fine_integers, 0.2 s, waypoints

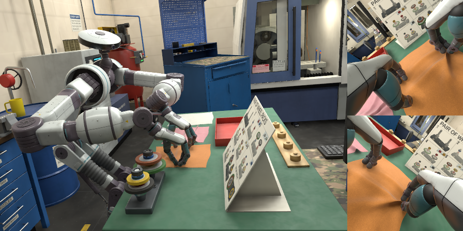R 562 -580 19, 1 0 -100, 100 4 1, 0, tips 22 51 151, 30 71 153, 6 69 153. L 577 -395 20, 0 0 -100, -96 28 0, 48, tips 21 -24 153, 30 -92 154, 6 -92 154. Base. Camera 668 -1687 546, -9 96 -28, 99 6 -11
56173,-57956,1909,21636,22626,108,0,2201,5132,15094,2995,7063,15349,588,6856,15275,57652,-39454,2033,18837,-25120,-10,4756,2132,-2410,15310,2985,-9231,15448,572,-9181,15408,0,0,0

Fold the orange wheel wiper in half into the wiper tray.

56030,-57957,1417,21666,22692,2,0,2218,5690,14908,2982,6472,15153,592,6826,15307,57680,-39481,1730,18840,-25119,-81,4796,2154,-2350,15298,2985,-9234,15436,576,-9189,15404,8,-1,1
